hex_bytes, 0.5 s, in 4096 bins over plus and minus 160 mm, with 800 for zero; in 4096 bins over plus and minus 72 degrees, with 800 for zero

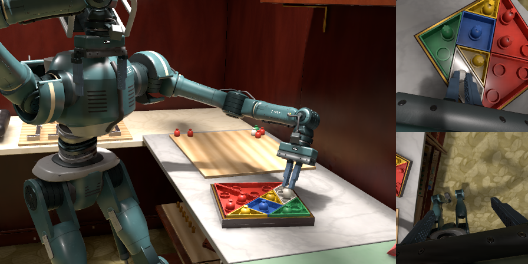R -221 200 1087, 0 100 0, -66 0 -75, 110. L 290 529 1335, -27 90 -34, -77 1 64, 11. Base. Camera 600, 1 27 96, 100 -3 0

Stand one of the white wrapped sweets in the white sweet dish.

8008008008008008000007AF7FB89B800800800FEE800800800
